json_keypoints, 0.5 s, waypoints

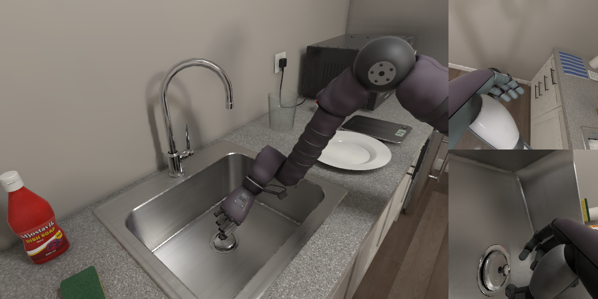R 324 -770 795, 19 -48 -85, 94 34 2, 25, tips 15 13 140, 15 71 141, 7 35 79, -9 32 70, -22 32 62. L 490 30 1352, -3 -79 -61, -90 -23 36, 114, tips 15 24 137, 21 -109 141, 4 -109 141, -13 -110 136, -28 -111 118. Camera 721 -345 1406, -61 -62 -50, -69 72 -6
{"right": {"points": [300.8, -712.0, 897.6, 302.8, -777.7, 794.7, 344.9, -762.3, 795.4], "thumb": [15.2, 13.3, 139.8], "index": [15.1, 71.3, 140.6], "middle": [6.8, 34.8, 79.4], "ring": [-9.2, 31.8, 69.7], "little": [-22.1, 31.6, 62.2]}, "left": {"points": [494.4, 125.3, 1424.6, 429.5, 14.4, 1375.6, 550.8, 45.9, 1327.6], "thumb": [15.0, 24.4, 137.4], "index": [21.1, -109.3, 140.6], "middle": [4.0, -109.3, 140.5], "ring": [-12.6, -110.0, 135.9], "little": [-28.0, -111.1, 118.1]}}

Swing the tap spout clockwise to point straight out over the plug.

{"right": {"points": [215.8, -709.1, 1067.9, 222.9, -784.5, 972.1, 264.6, -767.9, 972.7], "thumb": [15.3, 13.4, 139.8], "index": [15.9, 71.8, 140.7], "middle": [6.9, 34.9, 79.5], "ring": [-9.2, 31.8, 69.8], "little": [-22.4, 31.9, 61.6]}, "left": {"points": [493.8, 125.3, 1424.7, 429.0, 14.4, 1375.7, 550.3, 45.9, 1327.8]}}
